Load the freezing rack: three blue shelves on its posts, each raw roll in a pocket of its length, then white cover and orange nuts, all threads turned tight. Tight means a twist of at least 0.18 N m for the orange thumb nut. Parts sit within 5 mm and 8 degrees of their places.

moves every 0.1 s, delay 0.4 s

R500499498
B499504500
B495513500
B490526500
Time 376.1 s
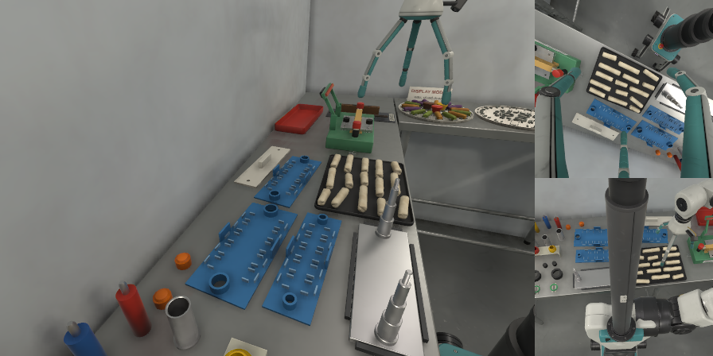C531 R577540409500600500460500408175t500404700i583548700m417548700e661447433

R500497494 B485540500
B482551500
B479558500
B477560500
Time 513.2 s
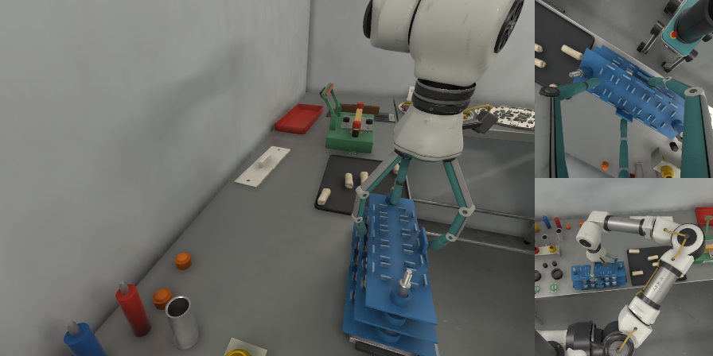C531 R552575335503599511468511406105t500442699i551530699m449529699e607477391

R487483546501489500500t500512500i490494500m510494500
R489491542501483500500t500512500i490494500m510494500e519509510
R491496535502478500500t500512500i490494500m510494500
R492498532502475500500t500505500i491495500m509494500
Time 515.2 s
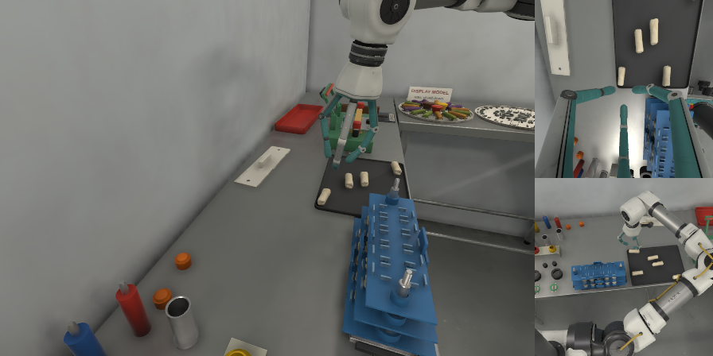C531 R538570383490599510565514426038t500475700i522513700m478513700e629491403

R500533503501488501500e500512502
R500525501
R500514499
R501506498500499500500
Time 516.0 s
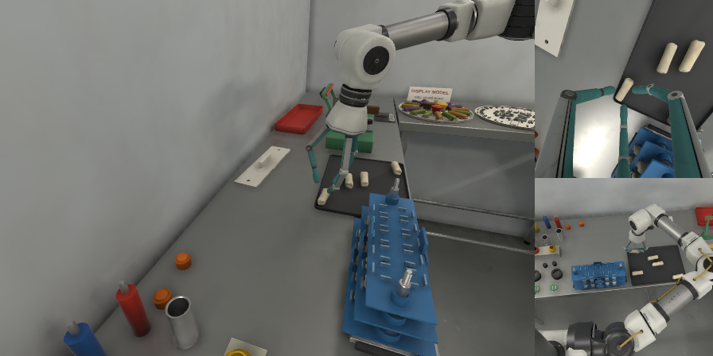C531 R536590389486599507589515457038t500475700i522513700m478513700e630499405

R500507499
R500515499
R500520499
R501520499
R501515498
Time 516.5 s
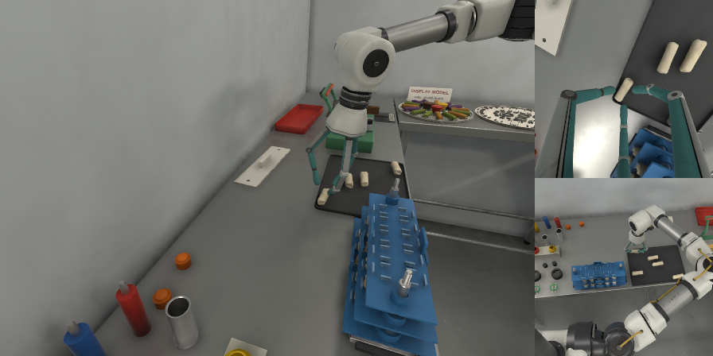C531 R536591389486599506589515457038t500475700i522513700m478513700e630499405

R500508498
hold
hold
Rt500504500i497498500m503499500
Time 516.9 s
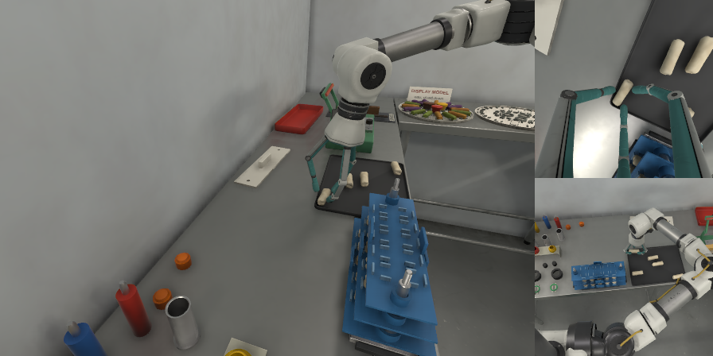C531 R536597389487599506589515457038t500475700i522513700m478513700e629502405

R501498499t500506500i495497500m505497500
Rt500506500i495497500
Rt500501500i496497500m505497500
Rt500505498i496497498m504497498
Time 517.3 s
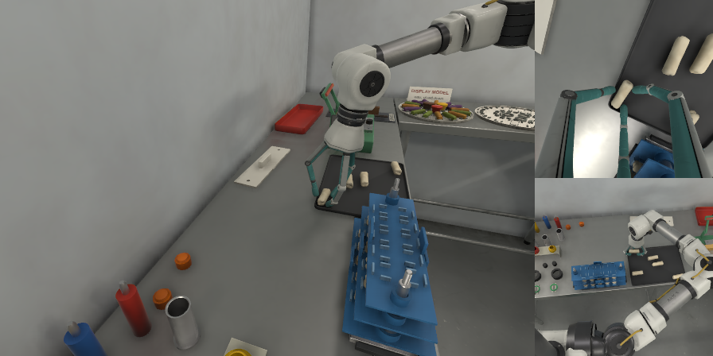C531 R535599389486599506589515457038t500475700i522513700m478513700e628502406

Rt500507498i495497498m505497498
R501498499t500509498i494496498m505497498
R501493499
R501485498
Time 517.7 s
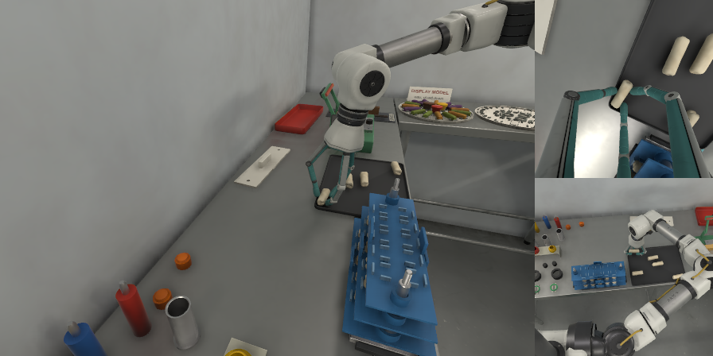C531 R535599389486599506589515457028t500478700i517510700m483510700e629502406

R500471497500502500500
R500458494500504500500
R501451489500510500500e504482497
R502450482500516500500e498479495
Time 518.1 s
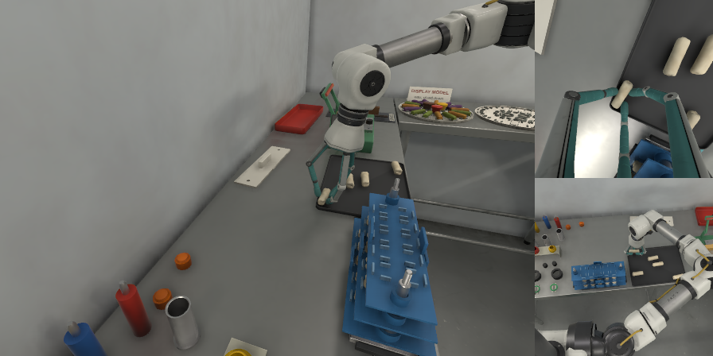C531 R536599389486599506589515457022t500481700i514509699m486510699e629502406

R502455474501521500500
R502461468501523500500
R503468463500524500500
R503473460500524500500
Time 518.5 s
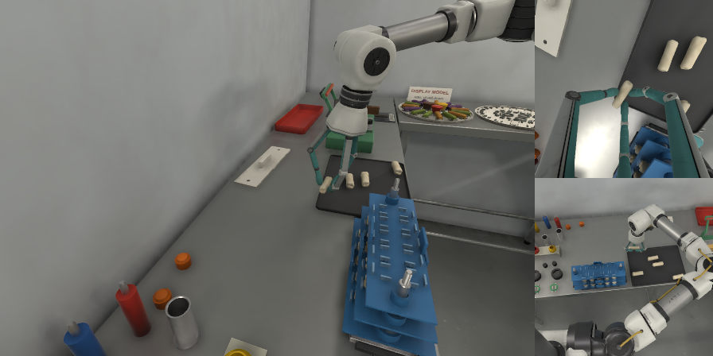C531 R536588388486599507587515454021t500482699i513509699m486509699e630499405

R503478457500524499500
R503483455500524499500
R504486453500524500500e478481488
R504489453500524500500e477481487
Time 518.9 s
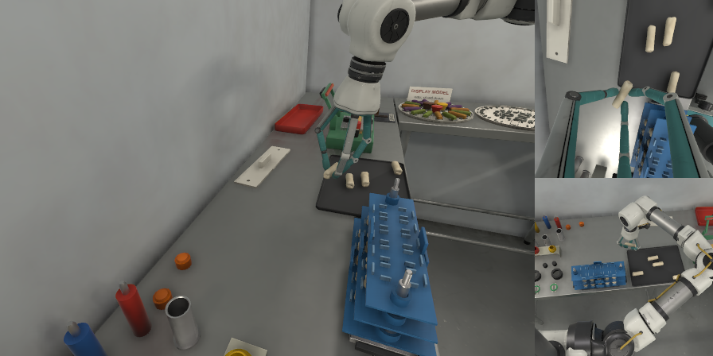C531 R537574379488599511573516433021t500482699i513509699m486509699e628491403

R504491452499524500500e475482485
R504494452499524500500
R503496452499525500500
R504496453500525500500
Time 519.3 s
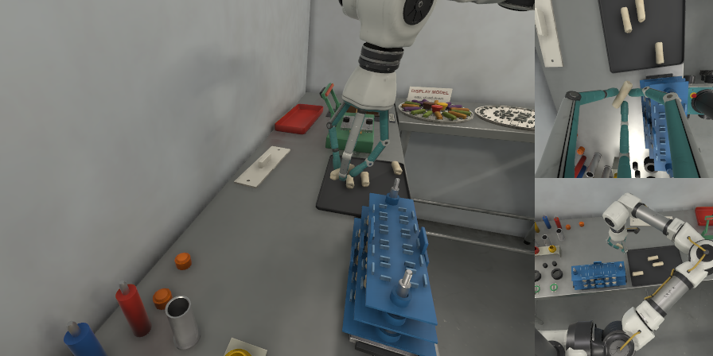C531 R538568365492599514552516416021t500482699i513509699m486509699e620485399

R504497452500524500500
R504499452500524500500
R503500452499524500500
R504501452499524500500e472488476
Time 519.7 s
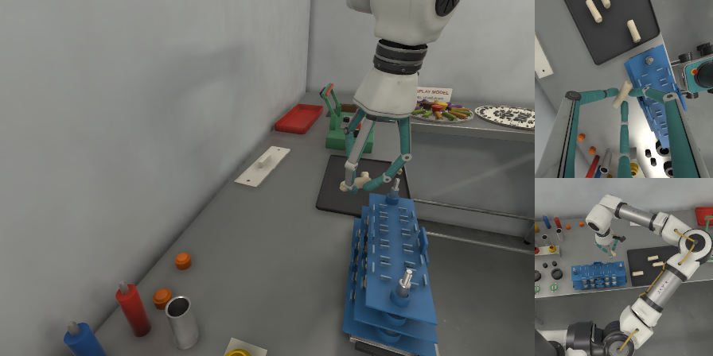C531 R540566350496599515527515405021t500482699i513509699m486509699e611478393

R504501451499524500500
R504503451500523500500
R504507452500518500500
R503510457500513500500
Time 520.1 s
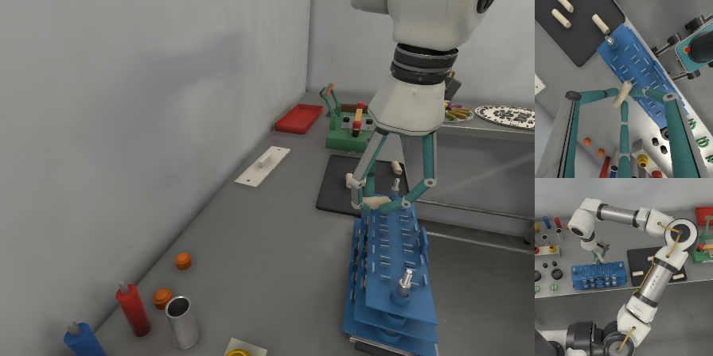C531 R542566334500599516499516401021t500482699i513509699m486509699e601474385

R503513470
R502514483
R502510494
hold
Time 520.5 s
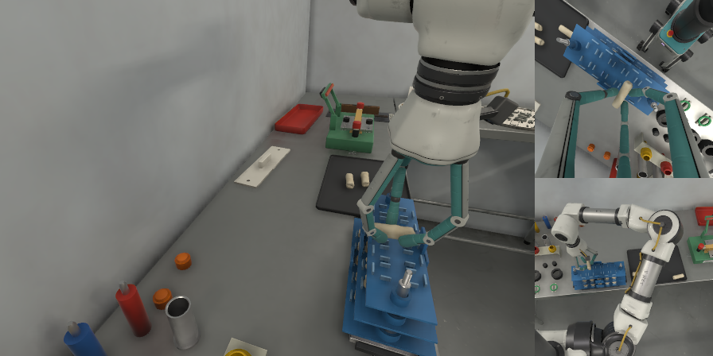C531 R543567318504599515474516405021t500482699i513509699m486509699e591470375

hold
hold
R500500499
hold
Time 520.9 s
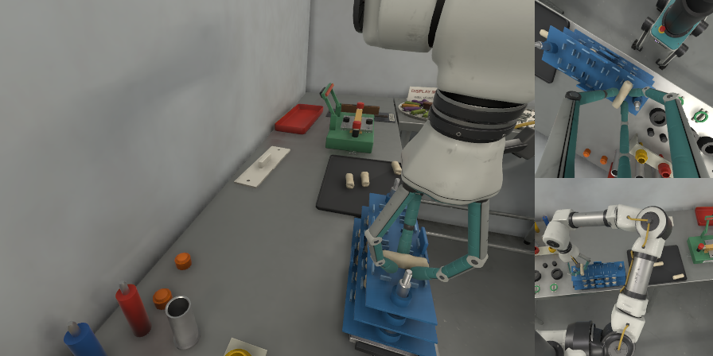C531 R544571311505599515468516407021t500482699i513509699m486509699e585470371

hold
R500500499
hold
R500500499
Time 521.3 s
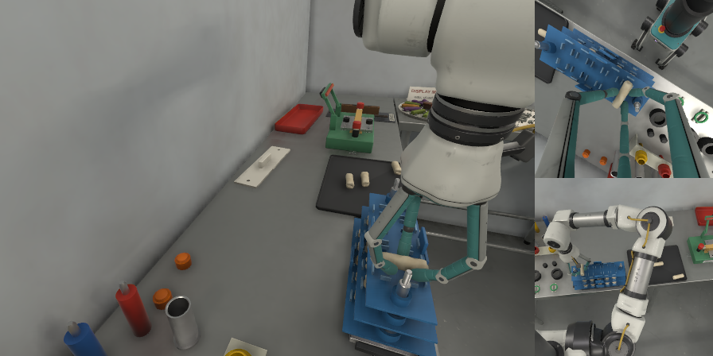C531 R544572311505599514468515406021t500482699i513509699m486509699e585471371

hold
Rt500504499i496497499m503497499
hold
R501500499
R501502499500501500500
R501505499500502500500i498496499
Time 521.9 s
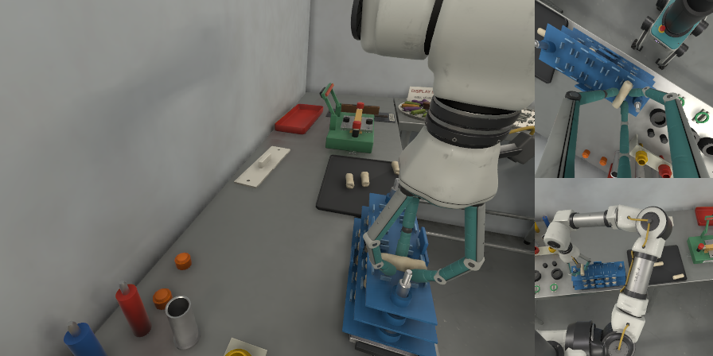C531 R544572311505599514468515406021t500482699i513509699m486509699e585471371

R501508499
R501509499i499497499m502498499
R501507499t500501500i499499500m500499500
R500504498t500499500i500501500m499500500
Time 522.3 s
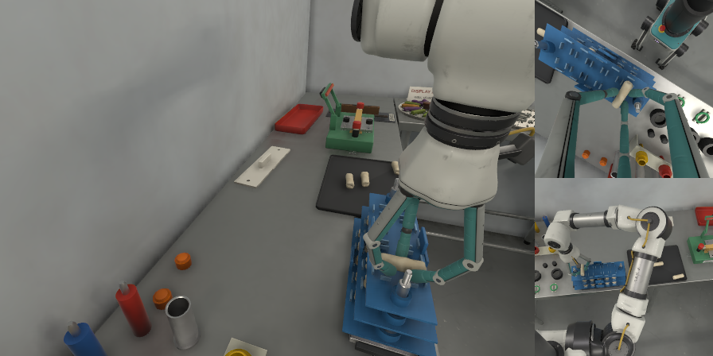C531 R544573311505599514468515407020t500482700i512509699m487509699e585471371

R500503498i501501500m498501500
R500502498t500499499i502502500m498502500
R500497498t500498500i503503501m497503501
R500489499t500495500i508506502m493505502
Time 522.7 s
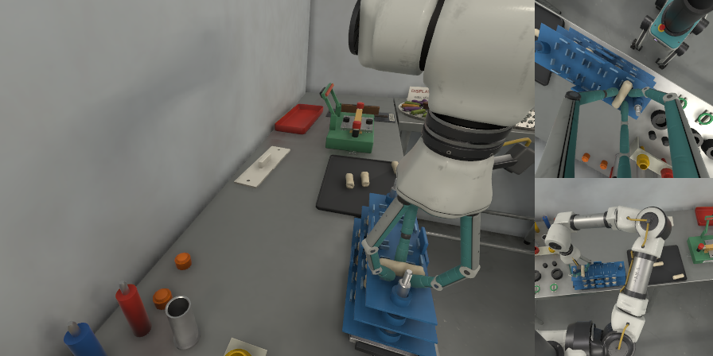C531 R544575311505599514467515407020t500481700i512509698m487509698e584472371

R502478504t500495500i511506502m490505502
R505469510500498500500t500497500i507502501m494502501
R510468522500492500500m498500500
R514472532499485499500t500501500i500499500
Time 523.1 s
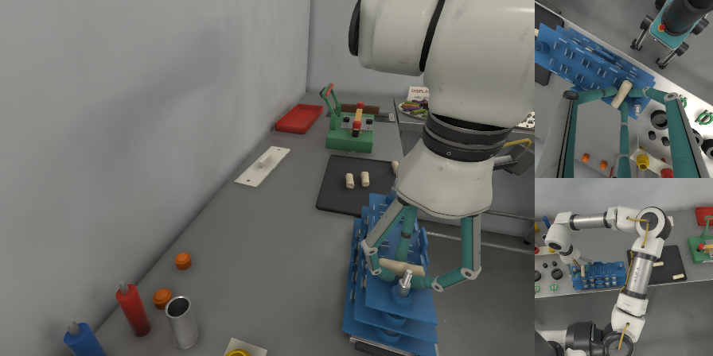C531 R544575311505599514467515407025t500478700i514510698m485510698e584472371

R516479539498480499500e542503532
R517484540498477499500
R516487538498476499500
R516488537499475499500
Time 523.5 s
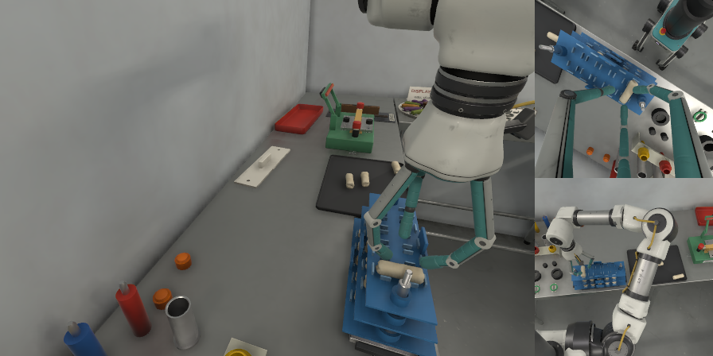C531 R546566315504599514471515405039t500474700i522513700m478513700e589470374

R516489537499475498500
R516490538499475498500
R516491538498476498500
R516493538498476499500
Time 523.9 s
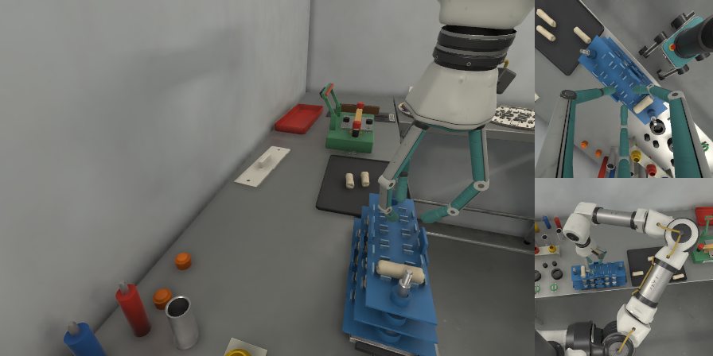C531 R550561329502599512497512401038t500475700i522513700m478513699e604471385

R515495538498476499500
R516498539498476499500e543521517
R515500538498476499500
R516503538499475499500
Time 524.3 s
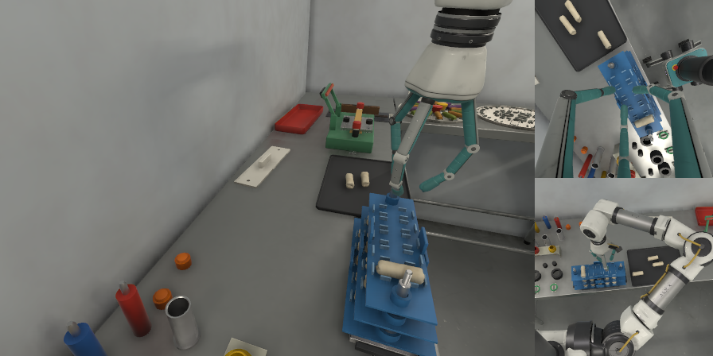C531 R555558342500599510525510404038t500475700i522513700m478513699e617477395

R515507537499475499500
R515512536499475498500
R514518534498476498500
R513523531498476499500
